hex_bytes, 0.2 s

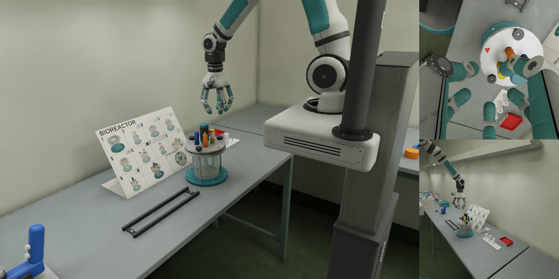R 15 343 1156, 0 100 0, -39 0 92, 52, tips 0 -34 146, 32 -11 146, 20 27 146, -20 28 146, -32 -10 146. Base. Camera 673, -1 38 92, 100 4 0

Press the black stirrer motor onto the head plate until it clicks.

done
